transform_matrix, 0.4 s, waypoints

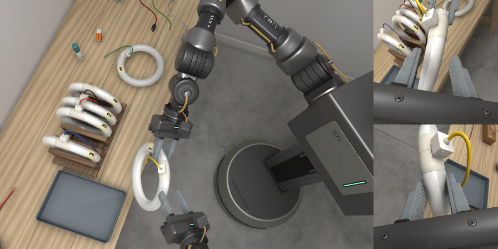R 593 -243 325, 57 55 -61, 81 -28 51, 30. L 619 -131 346, -3 -89 -46, -81 28 -51, 42. Camera 671 -91 1141, -22 -24 -95, -89 46 9
right matrix: -0.108 0.814 0.571 0.593 0.784 -0.283 0.552 -0.243 0.611 0.507 -0.608 0.325; gripper: 0.030
left matrix: -0.584 -0.812 -0.025 0.619 -0.357 0.285 -0.889 -0.131 0.729 -0.510 -0.456 0.346; gripper: 0.042

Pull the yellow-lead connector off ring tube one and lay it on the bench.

right matrix: -0.109 0.813 0.573 0.592 0.783 -0.284 0.553 -0.243 0.612 0.509 -0.606 0.326; gripper: 0.000
left matrix: -0.584 -0.811 -0.025 0.619 -0.357 0.285 -0.889 -0.131 0.729 -0.510 -0.456 0.346
